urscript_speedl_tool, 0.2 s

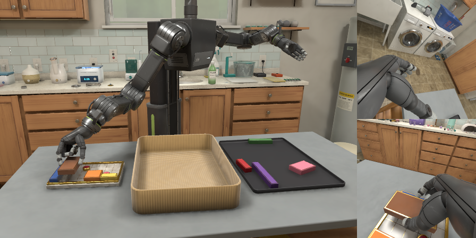R -332 363 759, 4 83 -56, -100 -1 -9, 29, tips 12 10 105, 12 67 106, 6 37 60, -8 34 53, -18 33 48. L 553 66 1323, -9 33 -94, -93 -36 -4, 81, tips 13 10 103, 18 -89 104, 3 -89 105, -11 -90 102, -24 -88 86. Base. Camera 1221, 0 29 96, 100 1 0

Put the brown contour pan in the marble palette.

speedl(in_tool([-0.002, 0.000, 0.002, 0.00, 0.00, 0.03]), a=5) # right
rq_move(210) # right
set_thumb([0.000, 0.000, 0.000]) # right
set_index([0.000, 0.000, 0.000]) # right
set_middle([0.000, 0.000, 0.000]) # right
set_ring([0.000, 0.000, 0.000]) # right
set_little([0.000, 0.000, 0.000]) # right
speedl(in_tool([0.000, 0.000, 0.000, 0.00, 0.00, 0.00]), a=5) # left
rq_move(0) # left
set_thumb([0.000, 0.000, 0.000]) # left
set_index([0.000, 0.000, 0.000]) # left
set_middle([0.000, 0.000, 0.000]) # left
set_ring([0.000, 0.000, 0.000]) # left
set_little([0.000, 0.000, 0.000]) # left
set_base([0.000, 0.000, 0.00])
